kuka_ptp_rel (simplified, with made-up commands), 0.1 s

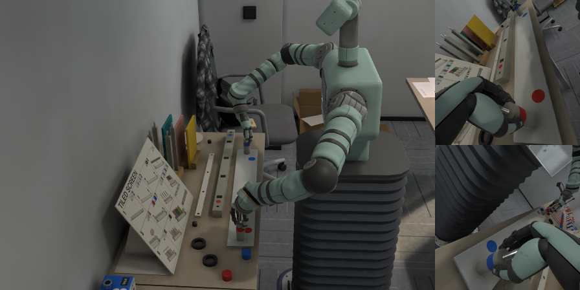R joints 44 71 -66 96 135 -70 -72, 363 -276 80, 0 0 -100, -30 95 0, 21, tips 11 20 104, 20 54 106, 3 55 105. L joints 37 84 -72 114 94 -24 -21, 355 292 75, 0 0 -100, -55 84 0, 21, tips 14 -22 104, 19 -55 105, 4 -56 105. Torso joints 330. Base. Camera 247 1645 1146, 11 -86 -49, -99 -10 -4

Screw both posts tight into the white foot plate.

R: PTP_REL {A1 -1.58, A2 2.32, A3 -0.37, A4 3.55, A5 -5.81, A6 9.46, A7 7.48}
R: GRIP(6.7)
L: PTP_REL {A1 0.01, A2 -2.52, A3 2.65, A4 -4.10, A5 10.55, A6 -10.18, A7 -12.88}
L: GRIP(6.7)
